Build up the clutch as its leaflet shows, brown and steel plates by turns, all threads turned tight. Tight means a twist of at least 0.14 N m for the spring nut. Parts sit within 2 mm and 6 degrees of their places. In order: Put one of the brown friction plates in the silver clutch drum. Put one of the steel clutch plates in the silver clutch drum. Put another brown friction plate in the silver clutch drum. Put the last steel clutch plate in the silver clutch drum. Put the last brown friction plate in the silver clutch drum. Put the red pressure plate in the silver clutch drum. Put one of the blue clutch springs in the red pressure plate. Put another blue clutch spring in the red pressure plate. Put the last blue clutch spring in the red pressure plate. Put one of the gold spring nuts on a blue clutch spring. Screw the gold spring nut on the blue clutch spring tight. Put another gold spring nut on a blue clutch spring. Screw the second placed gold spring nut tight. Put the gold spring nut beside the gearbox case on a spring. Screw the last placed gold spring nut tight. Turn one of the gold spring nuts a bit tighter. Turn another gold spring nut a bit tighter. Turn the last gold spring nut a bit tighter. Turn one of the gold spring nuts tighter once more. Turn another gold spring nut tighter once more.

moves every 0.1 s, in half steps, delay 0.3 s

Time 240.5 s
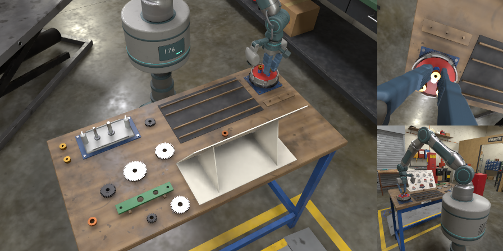C550 R586754534501600499407500463018e527625573

R504498509502612499500
R506498508502610499500
R508498507500610497500
R509498505500612497500
R508498502501612498500
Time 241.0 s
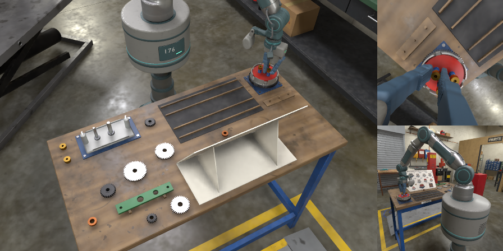C550 R586754537500600500422500563018e527624574

R508498500501610498500
R508498498500610498500
R508498497499610496500
R507498495500612496500
R506498494501612497500
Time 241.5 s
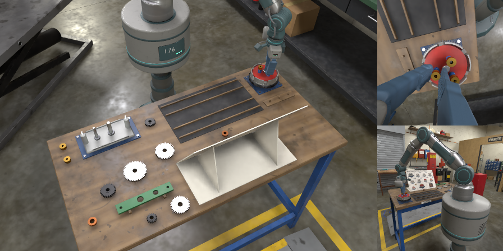C550 R588754538499600500515500599018e528625575

R503498492501610499500
R503498492500596500500
R500498496498556499500
hold
hold
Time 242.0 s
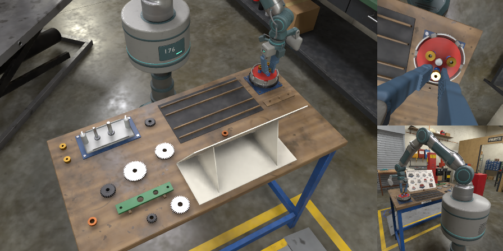C550 R590754536500600501593500536018e529627574

R498498500500498500510
R498498500500498500506
hold
hold
hold
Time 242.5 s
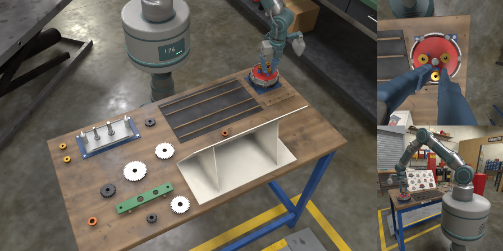C550 R590754536500600500599500512018e529627574

R499496504500468498500
R501496508500422500500
R497496512500396500500
R493498512500390500500
R489498509498388499500
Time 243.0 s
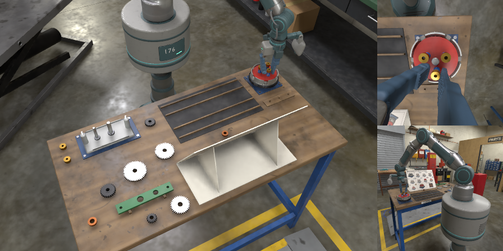C550 R590755536501600500598499522024e529627574

R489496505499388499500
R486496504500390500500
R485498501499390503500
R486498500498390502500
R488496499500390500500
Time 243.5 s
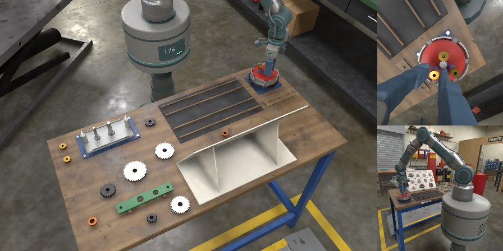C550 R589754538501600500532500595024e528625575

R487496494500390500500
R489498491500390500500
R491498492499390502500
R493498490498390501500
R495496489499390498500
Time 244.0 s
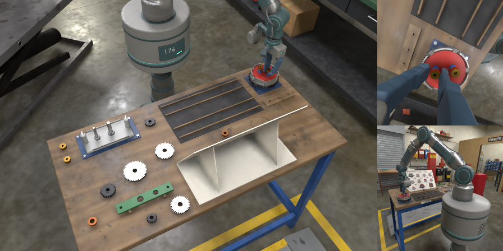C550 R586754537501600500434500575024e527624575

R496496491500390498500
R500496492498388500500
R505498493498390502476
R506498496498424499500
R500498500500468500500
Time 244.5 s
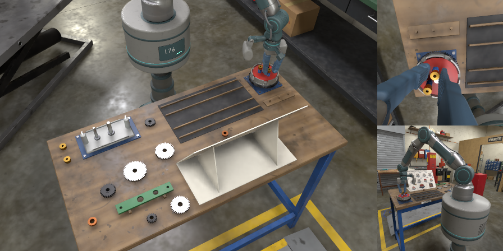C550 R585754535501600501402501481024e526624573

hold
hold
R496496504500534497500
R496496507500578497500
R495496509501604498500
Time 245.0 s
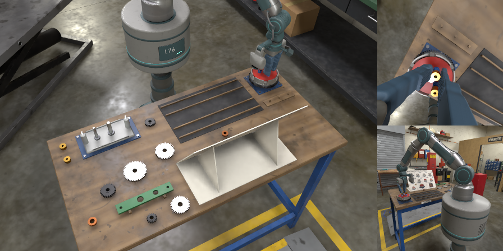C550 R586755534500600500427500431018e527626573

R497496510503610499500
R499496510502612499500
R501496510502612498500
R504496510502610498500
R505496509501610497500
